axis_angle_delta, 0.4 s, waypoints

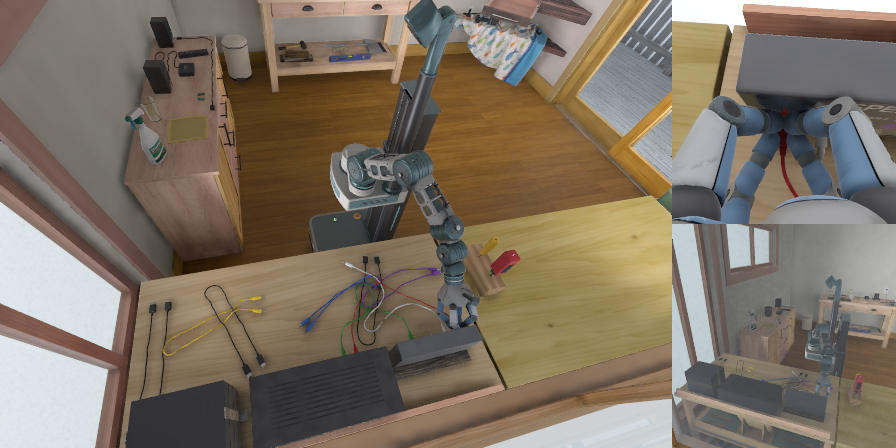R -74 781 87, -5 68 -73, 74 -46 -48, 11, tips 0 -13 153, 12 0 152, 0 17 156, -19 0 156. Base. Camera 453 965 1083, -18 -54 -82, -97 23 7

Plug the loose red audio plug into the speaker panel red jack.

position: 0.1 0.7 0.0; rotation: 0.98 0.10 -0.16 0.6; gripper: 0.0; thumb: 0.0 1.5 -0.9; index: -2.4 0.0 -1.6; middle: 0.0 -3.2 -2.2; ring: 3.4 0.0 -2.2
base: 0.0 0.0 0.0
